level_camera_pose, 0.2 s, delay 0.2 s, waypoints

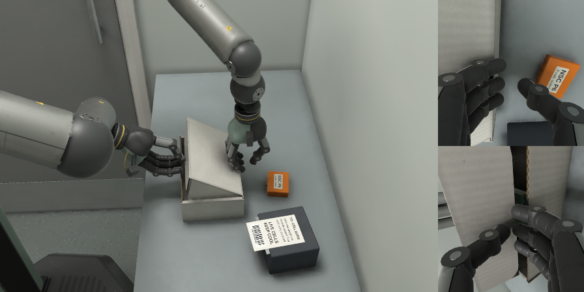R -117 826 786, 81 59 7, -58 81 -5, 1, tips 0 -10 145, 23 10 146, 0 9 147, -23 10 147. L 57 843 802, 2 100 1, 100 -2 8, 13, tips 0 17 145, 23 -14 147, 0 -15 146, -23 -14 147. Base. Camera 932, -1 70 71, 100 2 0
R471707447581559507442581495001t500500500i500500500m500500500r500500500 L514711450502600501600498508013t500500500i500500500m500500500r500500500 B500500500

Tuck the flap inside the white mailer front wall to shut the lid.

R471707447581558507442581495007t500495502i500500499m500499500r500501500 L514712450502600501600498508018i500494502m500495502r500495502
